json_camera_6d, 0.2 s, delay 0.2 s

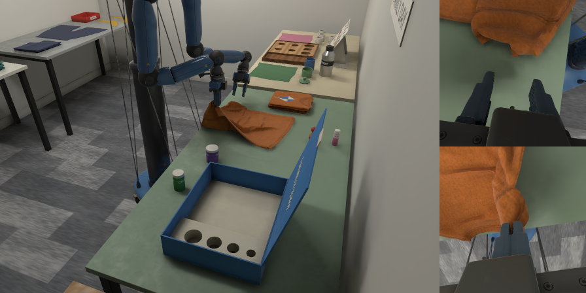R -11 -218 1639, 1 84 55, -33 52 -79, 4. L 112 -313 1973, -18 98 0, -94 -18 28, 49. Base. Camera 881, -1 -83 -55
{"right": {"position": [-0.011, -0.218, 1.639], "rotation": [0.945, 0.171, -0.280, -0.328, 0.521, -0.788], "gripper": 0.004}, "left": {"position": [0.112, -0.313, 1.973], "rotation": [-0.274, -0.050, -0.960, -0.944, -0.176, 0.279], "gripper": 0.049}, "base": [0.000, 0.000, 0.000]}

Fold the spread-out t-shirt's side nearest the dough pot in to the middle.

{"right": {"position": [-0.009, -0.221, 1.643], "rotation": [0.950, 0.163, -0.266, -0.312, 0.529, -0.790], "gripper": 0.006}, "left": {"position": [0.112, -0.313, 1.973], "rotation": [-0.274, -0.051, -0.960, -0.944, -0.176, 0.279], "gripper": 0.049}, "base": [0.000, 0.000, 0.000]}
